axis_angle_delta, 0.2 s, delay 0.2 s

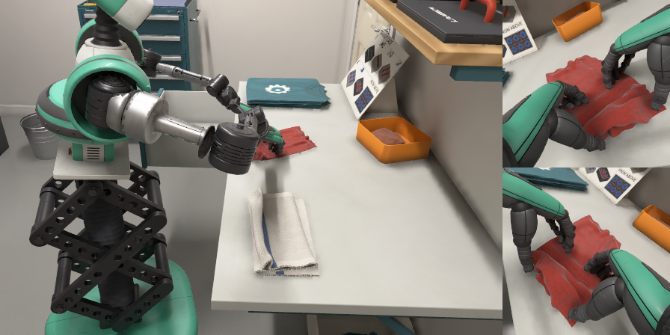R 496 44 818, -9 27 -96, 90 42 3, 72, tips 16 3 126, 21 89 126, 4 91 125, -12 89 121, -27 88 109. L 488 137 817, 1 -28 -96, -100 9 -4, 69, tips 18 -6 127, 21 -88 127, 4 -92 125, -12 -92 121, -27 -93 108. Base. Camera 106 -1181 1520, 24 83 -51, 96 -26 2

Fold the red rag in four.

right position: 0.2 -0.1 2.5; rotation: -0.20 0.94 -0.29 0.3; gripper: 7.5; thumb: -0.1 -0.4 -0.1; index: 0.0 0.0 0.0; middle: 0.0 -0.1 0.0; ring: -0.1 -0.4 0.0; little: -0.1 0.0 0.0
left position: 0.1 0.2 2.5; rotation: 0.36 -0.91 0.22 0.4; gripper: 7.8; thumb: -0.3 0.7 -0.2; index: 0.0 -0.4 -0.1; middle: 0.0 -0.1 0.0; ring: 0.0 0.2 0.0; little: 0.0 0.3 0.1
base: 0.0 0.0 0.0
